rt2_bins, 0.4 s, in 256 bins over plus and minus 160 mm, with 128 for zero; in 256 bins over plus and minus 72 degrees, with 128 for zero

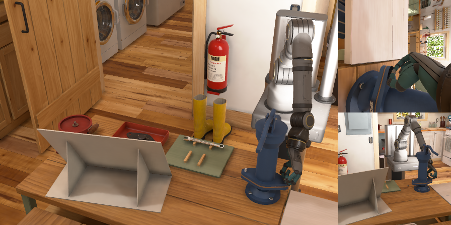R 509 98 76, 28 -45 -85, 84 55 -2, 3, tips 15 28 90, 15 50 91, 6 37 58. Base. Camera 1646 207 1035, -77 -36 -53, -41 91 -2

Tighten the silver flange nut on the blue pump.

0 125 128 128 141 128 60 255 128 128 128 128 128 128 128 128 126 128 128 128
